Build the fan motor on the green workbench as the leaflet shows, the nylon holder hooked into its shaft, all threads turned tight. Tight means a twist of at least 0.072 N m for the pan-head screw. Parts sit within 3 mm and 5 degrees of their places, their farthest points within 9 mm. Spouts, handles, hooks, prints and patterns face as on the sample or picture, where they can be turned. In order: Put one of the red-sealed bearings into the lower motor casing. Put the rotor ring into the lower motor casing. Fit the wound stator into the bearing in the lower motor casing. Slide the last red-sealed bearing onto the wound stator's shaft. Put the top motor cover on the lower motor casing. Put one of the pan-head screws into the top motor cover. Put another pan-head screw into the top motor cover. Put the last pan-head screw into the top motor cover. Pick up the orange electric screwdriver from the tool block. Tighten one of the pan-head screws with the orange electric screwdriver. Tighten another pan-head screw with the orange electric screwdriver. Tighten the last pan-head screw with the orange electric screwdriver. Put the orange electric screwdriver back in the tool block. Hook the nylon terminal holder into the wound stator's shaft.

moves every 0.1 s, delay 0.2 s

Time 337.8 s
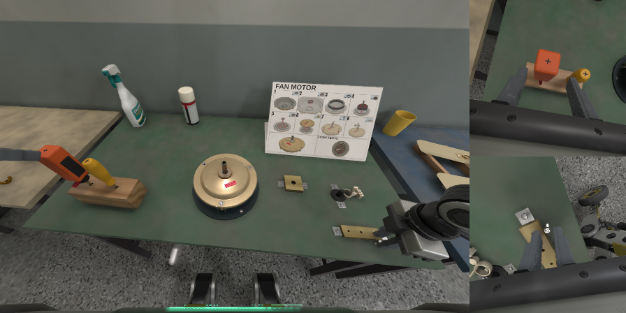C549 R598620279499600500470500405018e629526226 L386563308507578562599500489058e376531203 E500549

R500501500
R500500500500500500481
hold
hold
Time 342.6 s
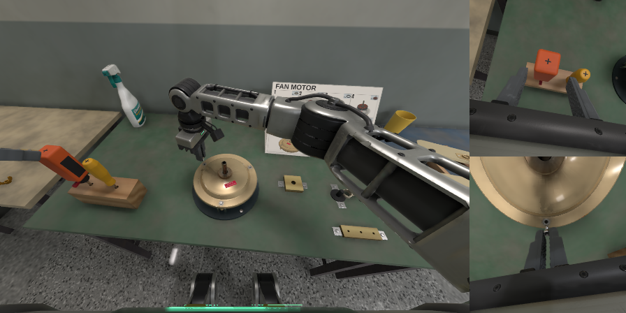C549 R471600338499600501461501408007e537544306 L386563308507578562599500489058e376531203 E500549

R500511500501500500500
R500509500e500501500
R500506500
hold
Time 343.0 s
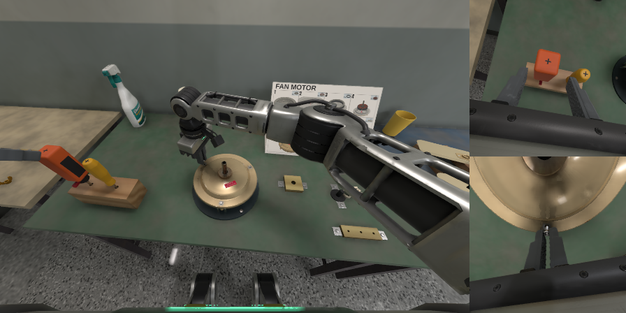C549 R472605338500600503461503408007e537546305 L386563308507578562599500489058e376531203 E500549

R500501500
hold
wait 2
R500502500
R500504500
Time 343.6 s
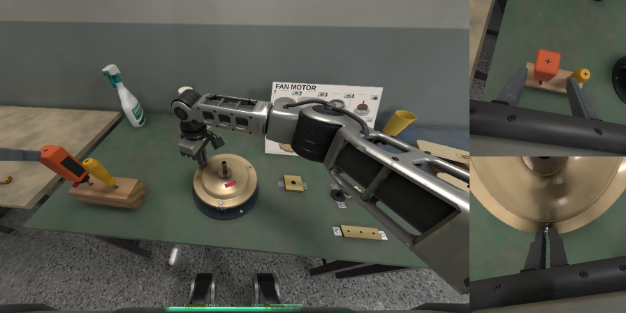C549 R472606338500600503461503408007e537546305 L386563308507578562599500489058e376531203 E500549

R500505500
R500504500500500500512
hold
hold
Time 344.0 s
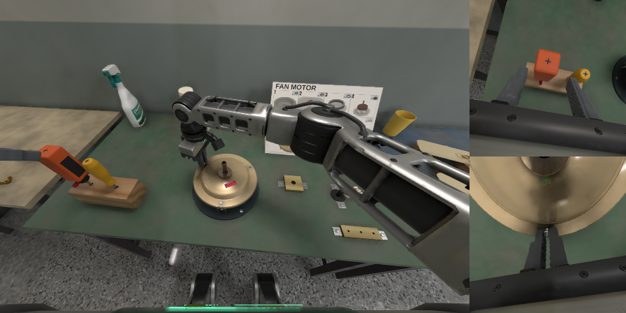C549 R472607338500600503461503408007e537546305 L386563308507578562599500489058e376531203 E500549

hold
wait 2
R501493501 L500504503
R504484503500499499500 L500508506
R513474506499498497500 L500514510
